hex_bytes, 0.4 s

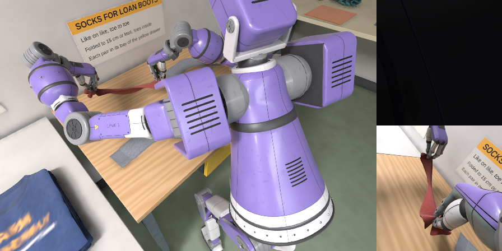R -142 522 727, -3 100 1, -96 -3 28, 0, tips 15 37 125, 21 51 126, 4 50 126, -13 47 121. L -410 522 670, -9 99 14, -78 2 -63, 0, tips 15 -38 125, 22 -51 126, 4 -49 126, -12 -47 122. Base. Camera 1477, -2 75 66, 100 3 0

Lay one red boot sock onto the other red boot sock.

53044D8067EE7FA7D3FFF8008008008008008008008008008008008009963AA80981786E7D8FFF800800800800800800800800800800800800800800800
